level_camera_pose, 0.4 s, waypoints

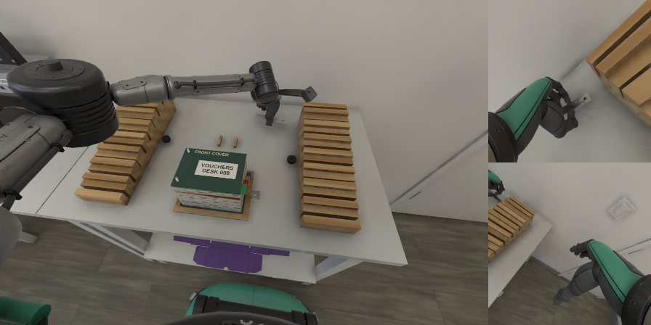R 447 206 202, -1 100 1, 13 -1 99, 96, tips 15 -12 123, 21 106 124, 4 106 125, -13 107 122, -28 104 102. L 77 434 492, -1 100 2, -27 1 -96, 6, tips 18 -32 107, 18 -60 109, 7 -45 63, -10 -42 56, -22 -42 51. Base. Head 8 45. Camera 464, -2 80 60, 100 2 0
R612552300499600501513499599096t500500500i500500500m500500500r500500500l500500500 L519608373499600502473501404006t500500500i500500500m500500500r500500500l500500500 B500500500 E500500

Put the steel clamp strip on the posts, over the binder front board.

L517588371499600501446500416000t500494497i501508496r499499499l501501501
